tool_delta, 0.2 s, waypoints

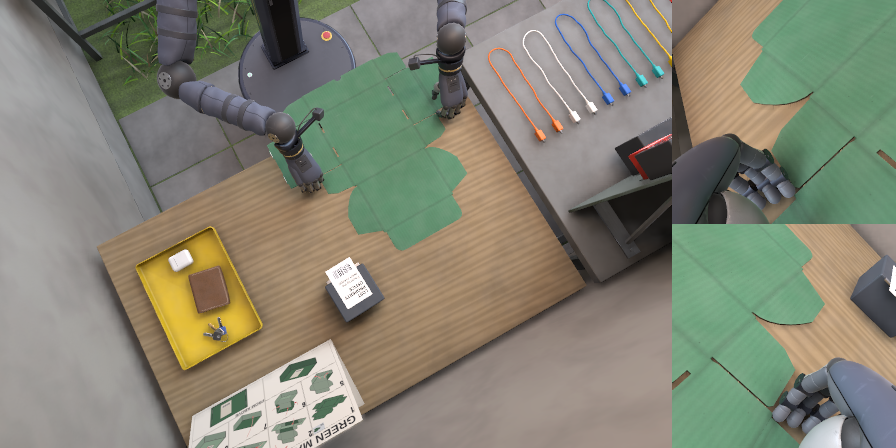R -79 1157 329, -8 99 11, 59 13 -80, 34, tips 15 21 124, 21 68 125, 4 72 125, -12 73 122, -27 75 109. L 297 1158 536, -4 99 12, -35 -13 93, 34, tips 15 -21 125, 21 -68 125, 4 -72 125, -12 -73 122, -27 -75 109. Base. Camera 1174, 0 99 15, 100 0 0

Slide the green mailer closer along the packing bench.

R488513478500500499505t500500500i500508501m500500500r500499500l500501500 L486496489499500499506i500491501m500498501r500501500l500499500
